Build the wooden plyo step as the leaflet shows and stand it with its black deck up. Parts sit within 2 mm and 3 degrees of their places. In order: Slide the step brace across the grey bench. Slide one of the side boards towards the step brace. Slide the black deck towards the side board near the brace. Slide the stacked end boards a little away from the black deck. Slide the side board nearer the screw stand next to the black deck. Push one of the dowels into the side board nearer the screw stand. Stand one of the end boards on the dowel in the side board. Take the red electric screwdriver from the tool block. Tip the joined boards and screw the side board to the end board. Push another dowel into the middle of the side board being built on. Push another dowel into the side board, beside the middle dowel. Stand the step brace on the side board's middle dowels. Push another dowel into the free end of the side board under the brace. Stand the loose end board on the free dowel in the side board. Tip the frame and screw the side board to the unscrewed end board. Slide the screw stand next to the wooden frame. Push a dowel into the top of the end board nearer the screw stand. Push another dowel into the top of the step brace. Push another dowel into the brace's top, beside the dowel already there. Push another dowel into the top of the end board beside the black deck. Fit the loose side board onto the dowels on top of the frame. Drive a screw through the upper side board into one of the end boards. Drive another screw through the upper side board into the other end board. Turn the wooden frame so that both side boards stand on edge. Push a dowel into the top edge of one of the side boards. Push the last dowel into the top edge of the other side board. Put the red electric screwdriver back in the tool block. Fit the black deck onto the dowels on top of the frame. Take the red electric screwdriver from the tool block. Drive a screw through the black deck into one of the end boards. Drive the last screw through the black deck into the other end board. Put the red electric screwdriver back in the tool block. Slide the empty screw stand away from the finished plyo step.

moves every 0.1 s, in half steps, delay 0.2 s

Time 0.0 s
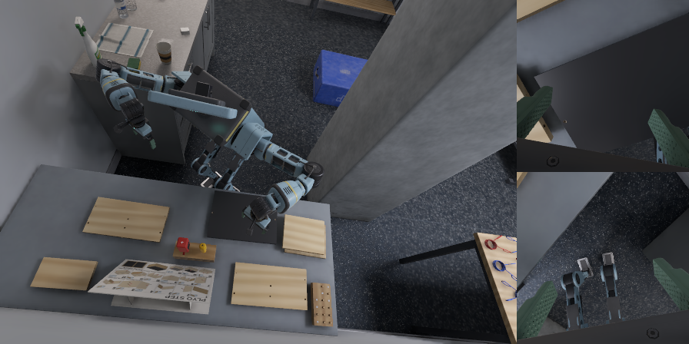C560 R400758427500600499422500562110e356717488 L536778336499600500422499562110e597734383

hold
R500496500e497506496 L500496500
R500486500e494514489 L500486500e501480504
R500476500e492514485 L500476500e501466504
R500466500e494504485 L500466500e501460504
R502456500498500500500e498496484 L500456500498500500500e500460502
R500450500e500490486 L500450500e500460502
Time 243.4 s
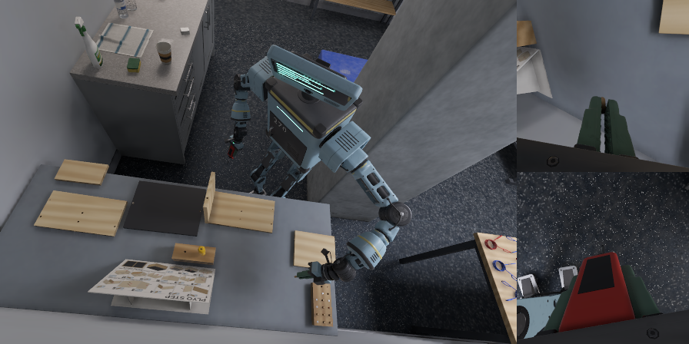C560 R506877496480596483436500577042e515761550 L590787282438578498573557463006e674717335

L478510518482552491500
L473512526481554490500
L471512531481554490500
L467512536480554492500
L462514540480554492500
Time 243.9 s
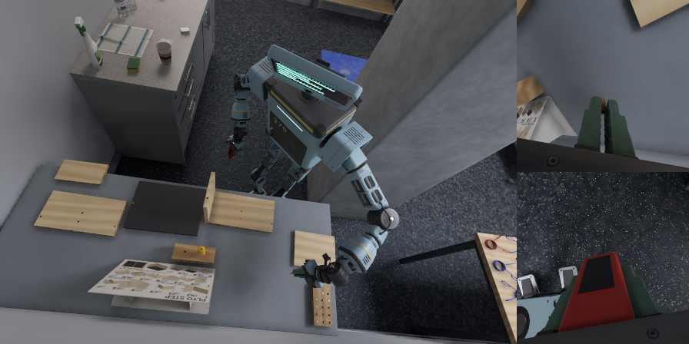C560 R506877496480596483436500577042e515761550 L584790287448584513548542423006e666730333

L457514548482554491500
L453514552482554491500
L449514557482554491500
L444514561482554491500
L439514569480554492500
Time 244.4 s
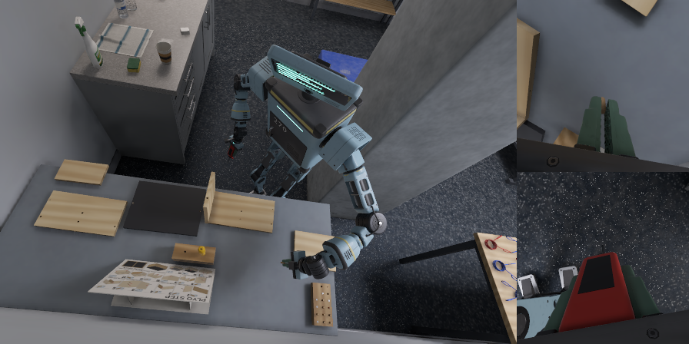C560 R506877496480596483436500577042e515761550 L572794300463591520503523403006e655737331

L436514572483552493500
L433512574483552493500
L431512575483550493500
L432510577485548492500
L434508576485544492500
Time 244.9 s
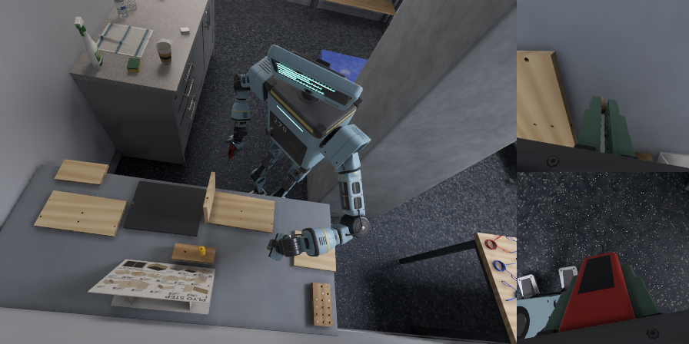C560 R506877496480596483436500577042e515761550 L557797317479596519460509409006e642744330

L433506574485544492500
L432506577486542491500
L432504577486542491500
L435506573486540494500
L438514567487536493500
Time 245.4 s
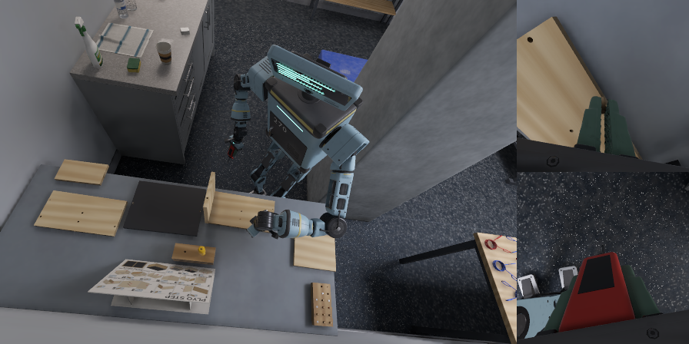C560 R506877496480596483436500577042e515761550 L536800341494599509422501437006e614751333

L447524558490532494500
L469534535494520497500
L490538515
L499524503
hold
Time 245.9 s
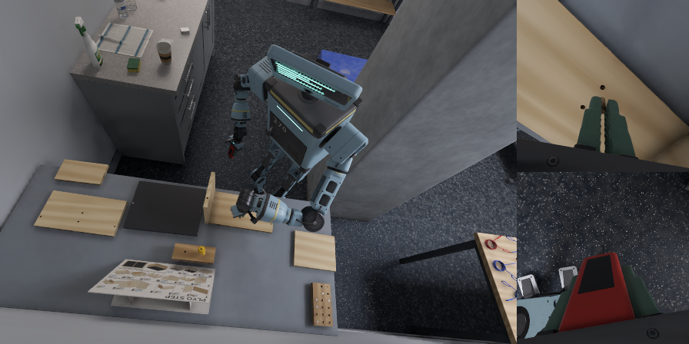C560 R506877496480596483436500577042e515761550 L523805355500600501408501460006e599753338

L499500498498500501500
L500500500
hold
L502500499
L506504494
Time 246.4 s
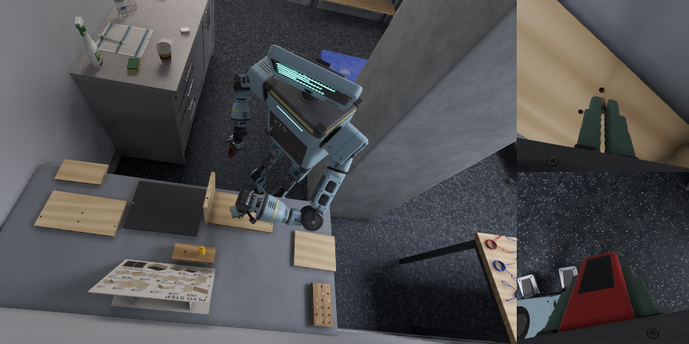C560 R506877496480596483436500577042e515761550 L523808355500600500408500461006e599754339

L507508492
L503512494
L501510497
L500506500
hold
